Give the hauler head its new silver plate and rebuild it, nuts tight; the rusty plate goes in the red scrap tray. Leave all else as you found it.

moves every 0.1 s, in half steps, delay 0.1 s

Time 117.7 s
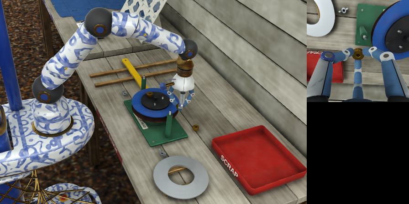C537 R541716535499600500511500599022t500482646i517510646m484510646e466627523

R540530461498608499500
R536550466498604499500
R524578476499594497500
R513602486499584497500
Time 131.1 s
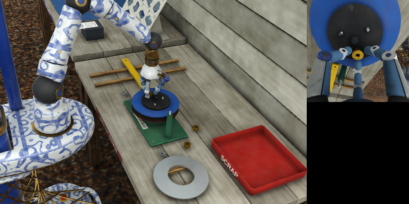C537 R510730573499600500404499473033t500476647i522512647m479513647e441625563

R500500500500496500500t500505500i494497500m505497500
Ri494497499m505497500e498504510
R500500500500496500500t500503498i495497497m504498498
R500500500500488500500t500508496i489494494m510494494
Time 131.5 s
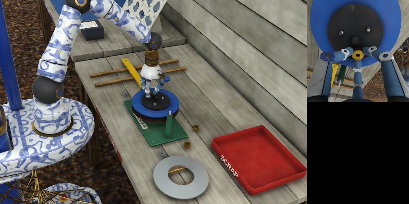C537 R510730573499600500404499472025t500479647i517510648m482510648e441625564

R500500500500448500500t500513494i483490490m516491491
R500500500500406500500t500511495i486491492m514492492
R500500500500384500500t500509496i488492493m512494494
R500498500500380500500t500511495i486491492m514493493
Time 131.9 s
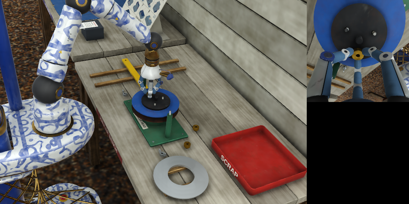C537 R510730573499600500421499439022t500481646i516510647m483509646e442624561

R500498500502380501500t500512495i485490492m515492492
R500498500502380501500i484489491m516492492
R500498500500380500500
R500498500500380500500
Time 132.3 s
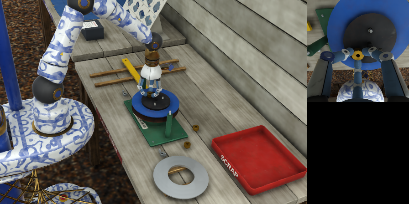C537 R510730573499600500496500400022t500481646i516510646m483509646e445622555

R500498500500380500500
R500500500500380500500
R500500500500380500500
R500498500502380501500
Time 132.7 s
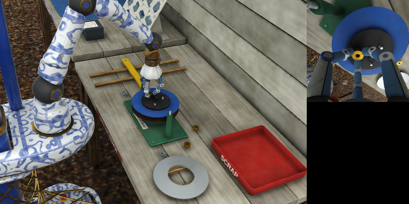C537 R510730573500600499581500442022t500481646i516509646m483510646e447621549

R500498500502378501500
R500500500500380500500
R500500500500380500500
R500498500500380500500
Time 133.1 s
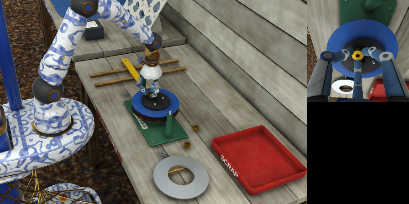C537 R510730573500600500599500515022t500481646i516509646m483510646e449621545

R500500500500380500500
R500500500500380500500
R500500500500378500500
R500500500500380500500
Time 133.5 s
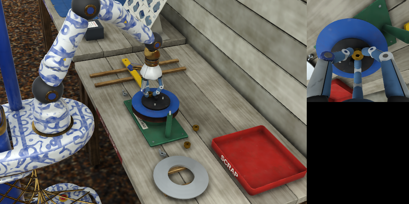C537 R510730573499600500551500586022t500481646i516509646m483509646e451620541

R500500500500380500500
R500500500500380500500
R500500500500380500500
R500500500500380500500
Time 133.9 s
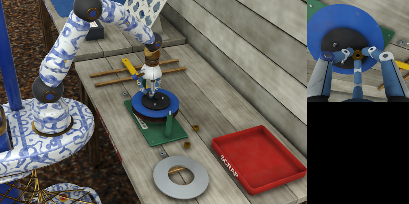C537 R510730573500600500466500594022t500481646i516509646m483510646e453620537

R500500500500380500500
R500500500500380500500
R500500500502380501500t500513494i485489491m516491491
R500500500502380501500
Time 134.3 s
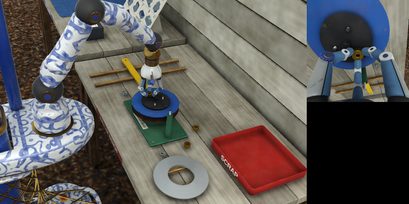C537 R510729573500600500406500534022t500481646i516509646m483510646e456621533

R500500500500380500500
R500500500500388500500
R500500500500428500500e515508478
R500500500500472500500
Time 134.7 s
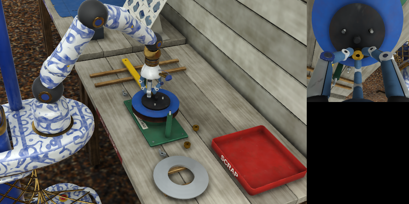C537 R510729573499600500413499451022t500481646i517509646m484510646e459622528

hold
Rt500511495i487491493m513492493
Rt500509497i490492495m510493495
hold
Rt500509496
R499502502
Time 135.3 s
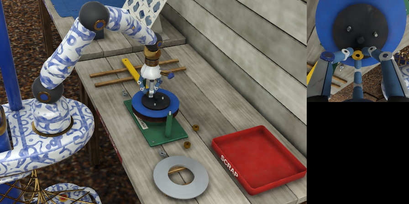C537 R510729573499600500420499441022t500480646i517509647m483510646e460623527

hold
Rt500510496i488492494m511493494
Rt500511495i487491493m513492493
Rt500513494i485490491m514491492
Rt500506497i492495496m507495496
R500502500500502500500t500499500i500500501m500500501
Ri501500500m499500500e506504492
R500502500500504500500t500498500i501501500m498501500
R500498500500530500500t500498500i501501499
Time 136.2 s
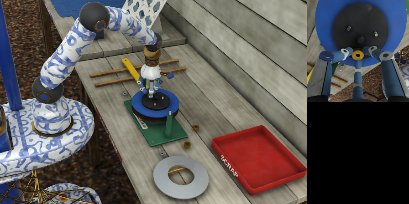C537 R510730573500600500419499442026t500478646i519510647m482511647e460623526

R500492500500574500500t500497500i502501500m498501500
R500490500500606500500t500498500i502501500m498501500
R500494500500620500500i503502500m498501500
R500498500500622500500i502502500
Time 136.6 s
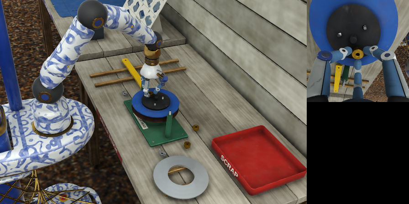C537 R510728573499600500400499495031t500476646i521511647m480511646e458622528

R500500500500620500500i501501500
R500500500500620500500
R500498500500620500500
R500498500499620502500m499500500
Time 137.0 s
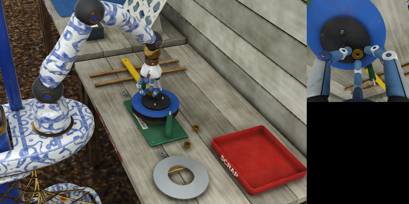C537 R510728573500600500433500574033t500476646i522512647m479512646e455621533

R500500500499620502500
R500500500500622500500
R500500500500622500500
R500500500500620500500
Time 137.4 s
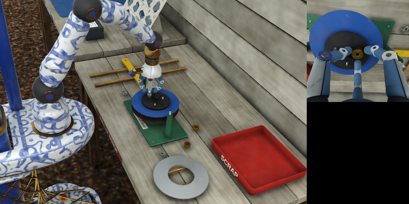C537 R509728573499600500526500597033t500476646i522512647m479512646e452620538

R500500500500620500500
R500500500500620500500
R500500500499620502500
R500500500499620502500
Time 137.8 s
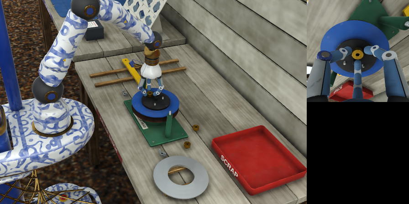C537 R510728573499600500591501542033t500476646i522512647m478512646e451620541

R501498498500622500500
R500498500500620500500
R500500500500620500500
R500500500498620499500
